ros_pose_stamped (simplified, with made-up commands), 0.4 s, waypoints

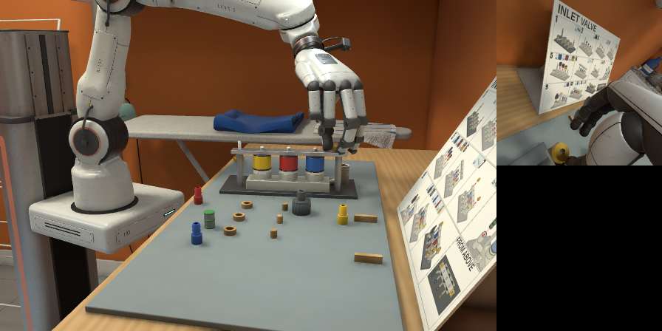R 668 71 127, 8 -7 -99, 76 -64 11, 43, tips 16 30 177, 34 95 178, 9 95 178, -14 57 93, -31 55 85. Base. Camera 957 -792 320, -48 84 -26, 87 50 -1
pose: {position: {x: 0.6681, y: 0.0709, z: 0.1271}, orientation: {x: 0.905, y: 0.421, z: 0.023, w: 0.048}}
gripper: {position: 0.0435}
thumb: {thumb_x: 0.0163, thumb_y: 0.0304, thumb_z: 0.1772}
index: {index_x: 0.0336, index_y: 0.0953, index_z: 0.1782}
middle: {middle_x: 0.0087, middle_y: 0.0951, middle_z: 0.1777}
ring: {ring_x: -0.0138, ring_y: 0.0566, ring_z: 0.0935}
little: {little_x: -0.0306, little_y: 0.0552, little_z: 0.0847}
base: {forward: 0.0000, left: 0.0000, turn_left: 0.000}

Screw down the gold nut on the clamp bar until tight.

pose: {position: {x: 0.6670, y: 0.0862, z: 0.1267}, orientation: {x: 0.906, y: 0.420, z: 0.023, w: 0.048}}
gripper: {position: 0.0308}
thumb: {thumb_x: 0.0267, thumb_y: 0.0346, thumb_z: 0.1774}
index: {index_x: 0.0336, index_y: 0.0954, index_z: 0.1781}
middle: {middle_x: 0.0087, middle_y: 0.0950, middle_z: 0.1777}
ring: {ring_x: -0.0139, ring_y: 0.0569, ring_z: 0.0935}
little: {little_x: -0.0303, little_y: 0.0552, little_z: 0.0848}
base: {forward: 0.0003, left: 0.0005, turn_left: 0.000}
